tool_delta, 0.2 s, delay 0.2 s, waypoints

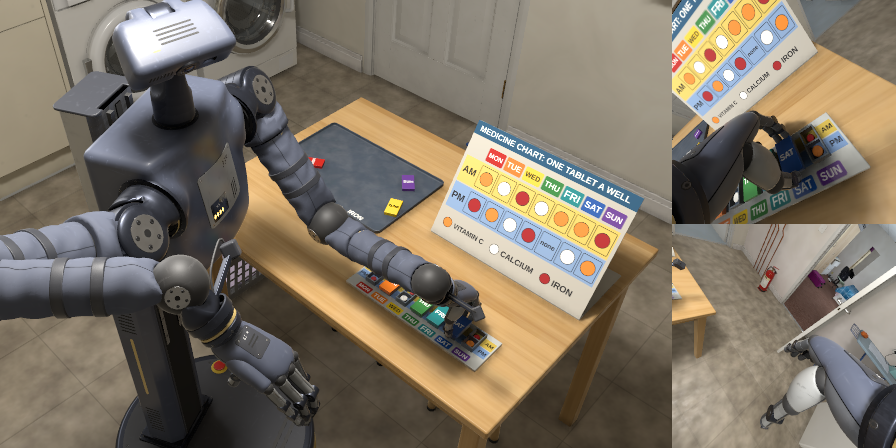R -90 846 594, 0 100 0, 95 0 -33, 96, tips 15 -12 123, 21 106 124, 4 106 125, -13 107 122, -28 104 102. L 263 1203 1020, 0 100 0, -69 0 -72, 54, tips 16 -12 124, 24 -80 125, 6 -80 125, -11 -43 55, -22 -42 51. Base. Camera 1236, 0 67 74, 100 0 0

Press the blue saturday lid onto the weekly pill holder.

R500500500 L500500515500500500486t501473495i499514498m500513497r500500500l500500500 B500500500
